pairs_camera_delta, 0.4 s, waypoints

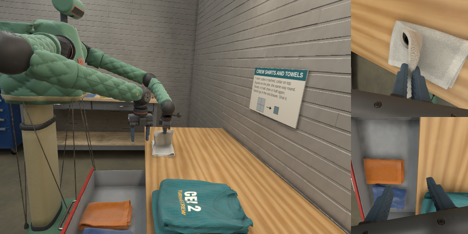R -173 105 1028, -7 97 25, 92 -3 38, 60. L -73 97 1414, -13 74 66, 9 68 -73, 8. Base. Camera 1387, 7 -97 -24

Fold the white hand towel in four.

R: position x=+0 y=+0 z=+0 | L: position x=+2 y=+27 z=-18 rotation rx=+4.9 ry=+0.3 rz=+0.4 grip=-4 | base forward=+0 left=+0 turn_left=+0.1
